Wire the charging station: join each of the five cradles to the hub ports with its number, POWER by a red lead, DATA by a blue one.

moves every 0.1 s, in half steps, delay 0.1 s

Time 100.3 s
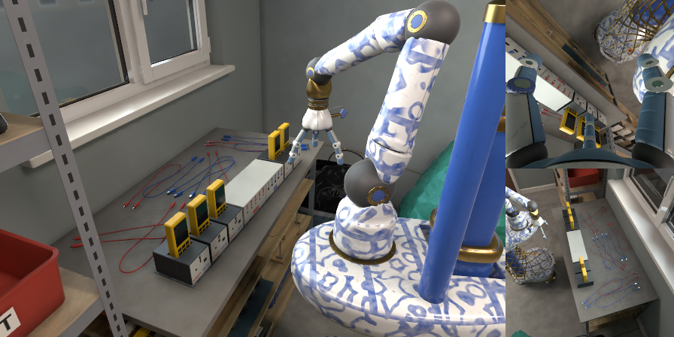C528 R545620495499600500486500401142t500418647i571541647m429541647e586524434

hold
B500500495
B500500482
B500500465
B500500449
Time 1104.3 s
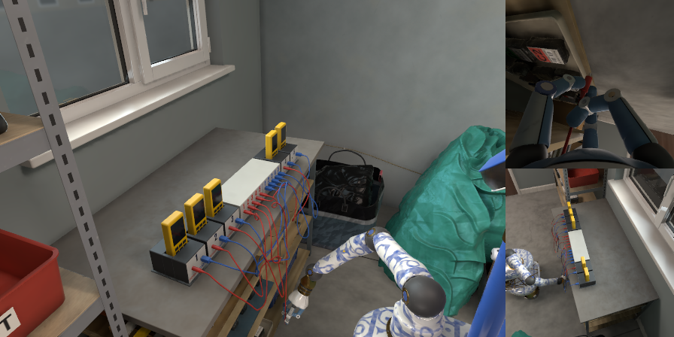C528 R528831516454584472549498413013t500489642i482490595m493510647e613722516

Rt500524486m506485492
Rt500521487m510477489
Rt500515490
Rt500509493
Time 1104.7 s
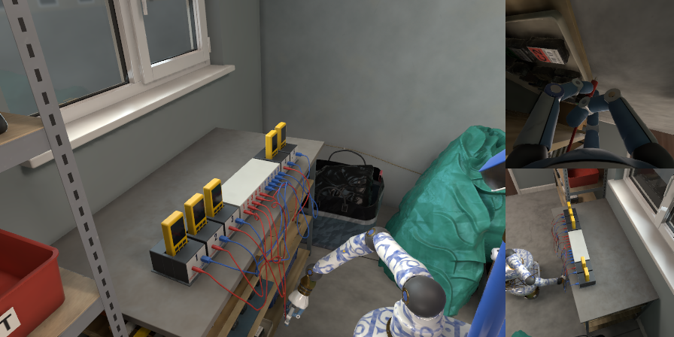C528 R528831516454584472549498413012t500497640i482490595m489514648e613722516

hold
hold
hold
hold
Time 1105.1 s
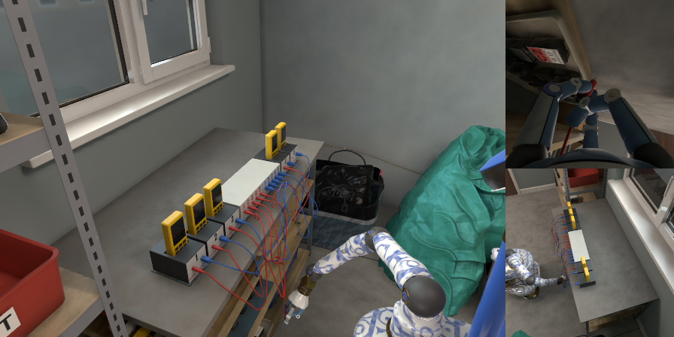C528 R528831516454584472549498413013t500494641i482490595m488511648e613722516

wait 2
R513496500
R526490499
R538486499
R550482500
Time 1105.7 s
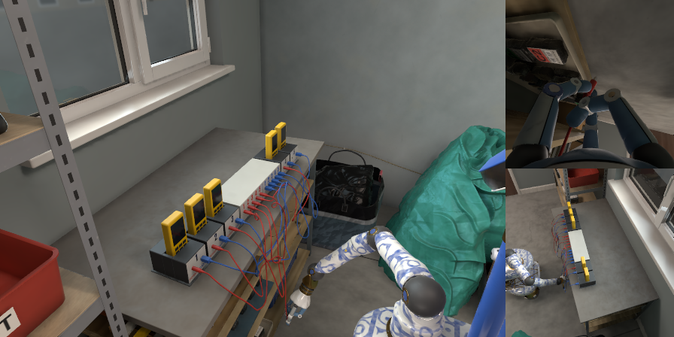C528 R532830516454584472549498413013t500494641i482490595m488511648e617720516

R566472496
R574464491
R576456487
R572452486
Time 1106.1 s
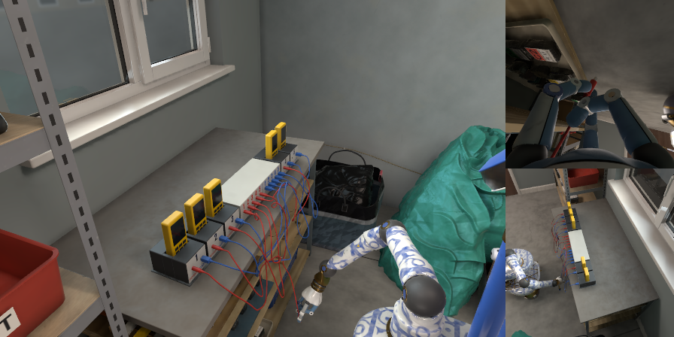C528 R547823515453584473548498412013t500494641i482490595m488511648e631710516

R566454485
R556462486
R543470489
R532478491
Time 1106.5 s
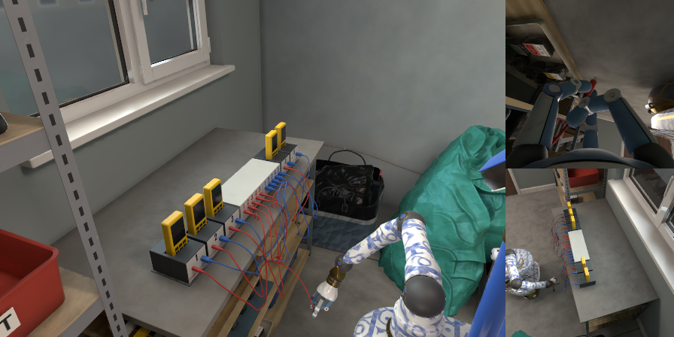C528 R560814511453584473548498412013t500494641i482490595m488511648e643701513

R517488496
hold
hold
hold
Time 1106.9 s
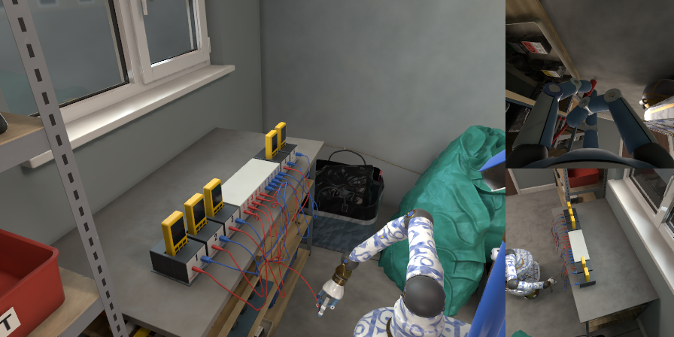C528 R563812511454584472549497413013t500494641i482490595m488511648e645700512

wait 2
R500498500
R500494500e500492500
R500486500e500484500
R500480500e500478500
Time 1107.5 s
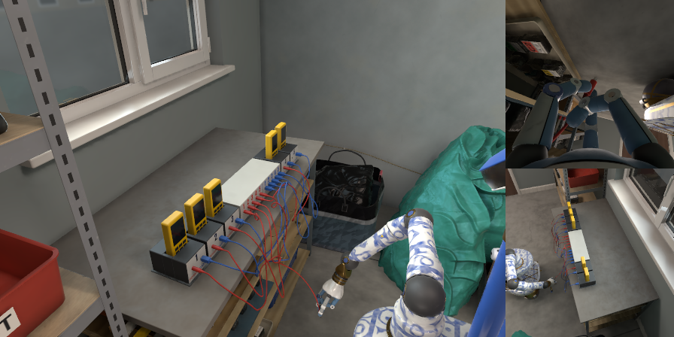C528 R563810511454584472549498413013t500494641i482490595m488511648e645698512

R500474500e500474500
R500468500e500468500
R500462500e500462500
R500458500e500458500
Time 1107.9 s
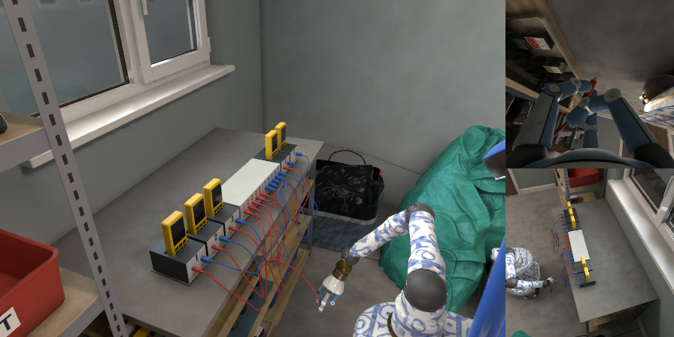C528 R563803511454584472549497413013t500494641i482490595m488511648e645691512

R500452500e502454499
R500454500e502456499
R500460500e500462500
R499460498e500462500
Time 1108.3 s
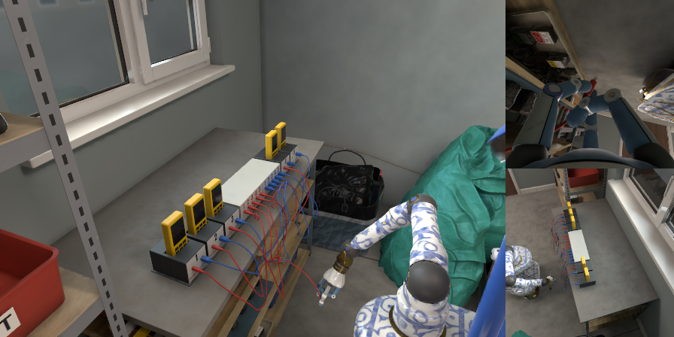C528 R563794511454584472549498413013t500494641i482490595m488511648e645682512

R499464498e500464500
R500466500e500466500
R500464500e500462500
R500462500e500462500
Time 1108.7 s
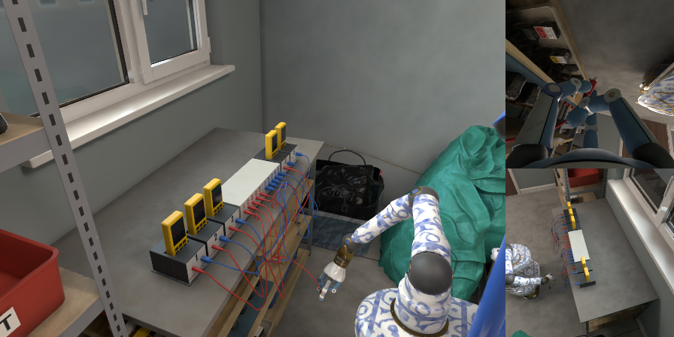C528 R563786511454584472548497413013t500494641i482490595m488511648e645674512

R500462500e503464500
R500460500e503462500
R500458500e500456500
R500458500e500458500
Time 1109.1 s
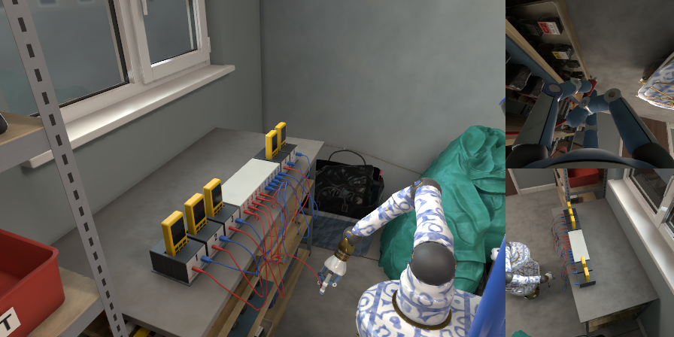C528 R563777511454584472549498413013t500494641i482490595m488511648e645665512

R500458500e500458500
R500458500e500458500
R500460500e500460500
R500460500e500462500
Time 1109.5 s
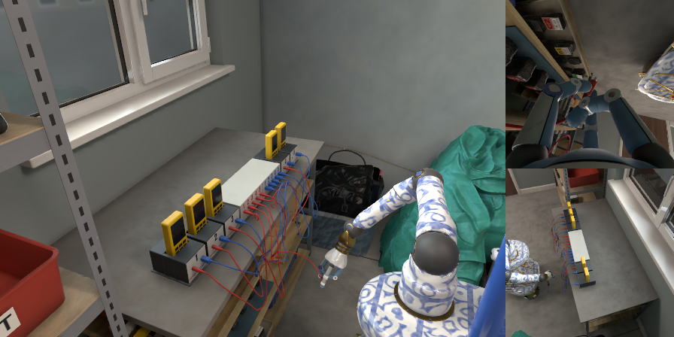C528 R563768511454584472549497413013t500494641i482490595m488511648e645656512

R500460500e500460500
R500460500e500460500
R500460500e500462500
R500460500e500462500
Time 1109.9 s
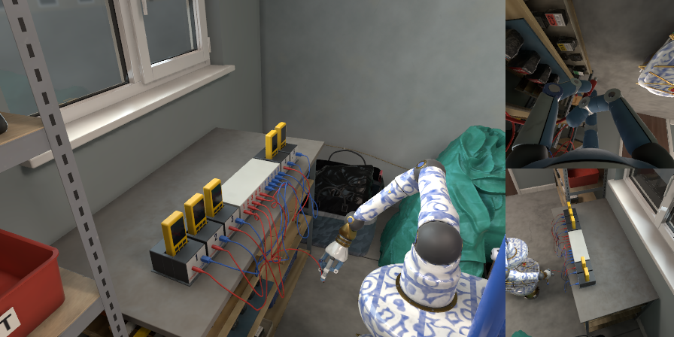C528 R563759511454584472549497413013t500494641i482490595m488511648e645647512

R500462500e500462500
R500462500e500462500
R500462500e500462500
R500460500e500462500
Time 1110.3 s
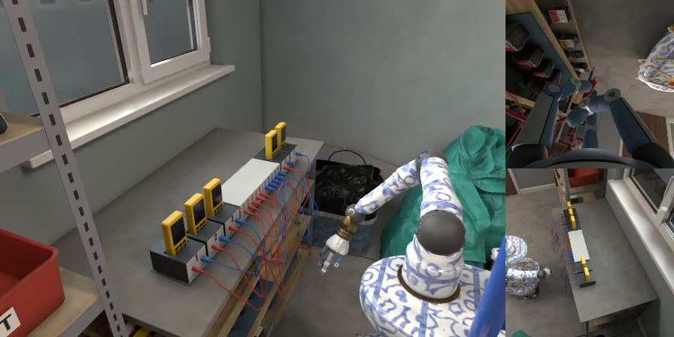C528 R563751511454584472549497413013t500494641i482490595m488511648e645639512

R500462500e500462500
R500462500e500462500
R500462500e500462500
R500464500e500464500
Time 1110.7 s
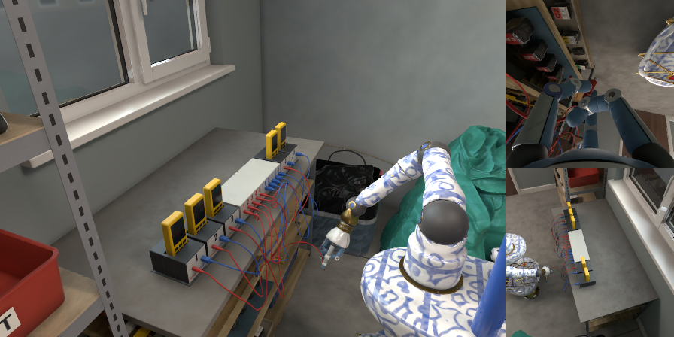C528 R563742511454584472549497413013t500494641i482490595m488511648e645631512

R500464500e500466500
R500464500e500466500
R500462500e500464500
R499462498e500462500
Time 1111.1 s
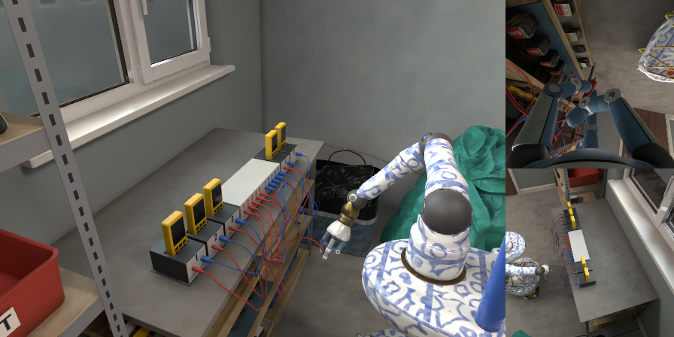C528 R563735511454584472549497413013t500494641i482490595m488511648e645623512

R500462500e500462500
R500464500e500464500
R500464500e500466500
R500466500e500466500
